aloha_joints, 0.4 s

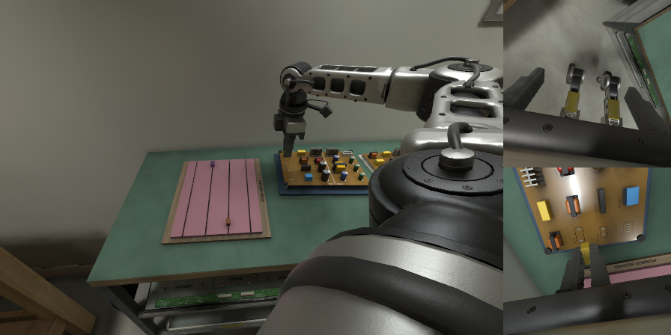R joints 71 91 -77 92 -90 83 -43, 351 -535 901, 0 0 -100, -70 71 0, 10. L joints 105 37 -91 111 -76 93 -106, 388 113 1022, 0 0 -100, 0 -100 0, 110. Torso joints 390. Base. Head -50 40. Camera 95 -65 1273, 49 -59 -64, -77 -64 0
[1.836, 0.643, -1.586, 1.934, -1.321, 1.629, -1.842, 1.00, 1.235, 1.590, -1.351, 1.607, -1.566, 1.456, -0.758, 0.09, 0.390, 0.000, 0.000, 0.000, -0.874, 0.691]

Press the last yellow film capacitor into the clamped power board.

[1.836, 0.643, -1.586, 1.934, -1.321, 1.629, -1.842, 1.00, 1.190, 1.575, -1.384, 1.544, -1.561, 1.378, -0.728, 0.00, 0.390, 0.000, 0.000, 0.000, -0.874, 0.691]
